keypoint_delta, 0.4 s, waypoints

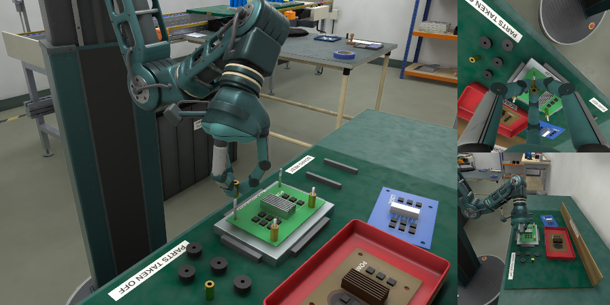R 11 323 517, 0 100 0, 52 0 85, 7, tips 0 -12 152, 10 6 152, -10 6 152. Base. Camera 428, 0 46 89, 100 0 0

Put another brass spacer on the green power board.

R500510501504499505497499493t500507497i490494494m510494494 B500500500
